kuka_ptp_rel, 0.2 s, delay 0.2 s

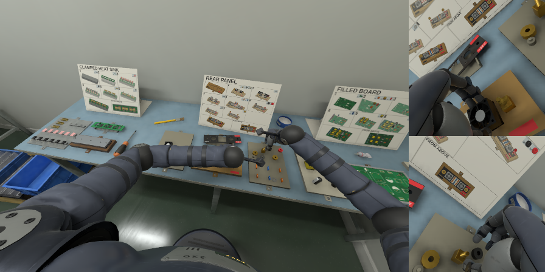R joints 46 41 -55 98 31 -71 51, 600 -214 872, 0 0 -100, 100 -4 0, 15, tips 15 26 124, 15 68 125, 6 43 74, -10 40 66, -21 39 59. L joints 53 12 -82 101 17 -94 79, 485 -31 847, -1 8 -100, -100 0 1, 35, tips 15 -21 124, 24 -71 125, 6 -71 125, -10 -43 56, -22 -42 51. Torso joints 718. Base. Camera 127 15 1426, 64 13 -76, 19 -98 0

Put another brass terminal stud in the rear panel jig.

R: PTP_REL {A1 -0.73, A2 -0.49, A3 -0.16, A4 -0.72, A5 -1.15, A6 0.46, A7 0.86}
R: GRIP(14.5)
L: PTP_REL {A1 -0.26, A2 -0.32, A3 -0.16, A4 -0.44, A5 -0.59, A6 -0.28, A7 0.65}
L: GRIP(20.3)
